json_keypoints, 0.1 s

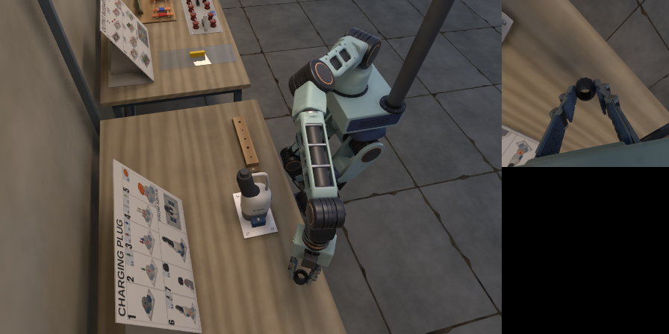R 392 592 81, 6 9 -99, -85 53 0, 37. Base. Camera 646 880 999, -18 -58 -79, -97 24 4
{"arm": {"points": [385.2, 580.3, 200.5, 416.0, 576.8, 81.2, 368.0, 606.6, 81.3]}, "base": [0.0, 0.0, 0.000]}

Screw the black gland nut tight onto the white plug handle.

{"arm": {"points": [389.6, 568.7, 252.1, 404.7, 574.5, 132.8, 387.7, 585.1, 132.8]}, "base": [0.0, 0.1, 0.000]}
